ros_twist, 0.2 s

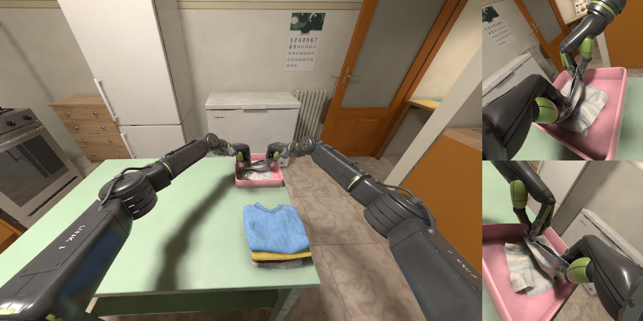R 718 -113 865, 19 25 -95, 78 55 30, 0, tips 17 42 125, 22 54 127, 4 47 124, -13 47 122, -28 49 109. L 698 -12 868, 8 -35 -94, -71 64 -29, 0, tips 13 -47 122, 22 -51 126, 2 -52 128, -12 -47 122, -28 -49 109. Base. Camera 112 1 1308, 81 2 -58, 2 -100 0

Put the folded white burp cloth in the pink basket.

right_twist: {linear: {x: -0.027, y: 0.006, z: -0.026}, angular: {x: -0.13, y: 0.08, z: 0.19}}
right_gripper: {position: 0.000}
right_thumb: {thumb_x: 0.000, thumb_y: 0.000, thumb_z: 0.000}
right_index: {index_x: 0.000, index_y: 0.000, index_z: 0.000}
right_middle: {middle_x: 0.000, middle_y: 0.000, middle_z: 0.000}
right_ring: {ring_x: 0.000, ring_y: 0.000, ring_z: 0.000}
right_little: {little_x: 0.000, little_y: 0.000, little_z: 0.000}
left_twist: {linear: {x: -0.026, y: 0.000, z: -0.028}, angular: {x: 0.25, y: 0.05, z: -0.22}}
left_gripper: {position: 0.000}
left_thumb: {thumb_x: 0.000, thumb_y: 0.000, thumb_z: 0.000}
left_index: {index_x: 0.000, index_y: 0.000, index_z: 0.000}
left_middle: {middle_x: 0.000, middle_y: 0.000, middle_z: 0.000}
left_ring: {ring_x: 0.000, ring_y: 0.000, ring_z: 0.000}
left_little: {little_x: 0.000, little_y: 0.000, little_z: 0.000}
cmd_vel: {linear: {x: 0.000, y: 0.000}, angular: {z: 0.00}}
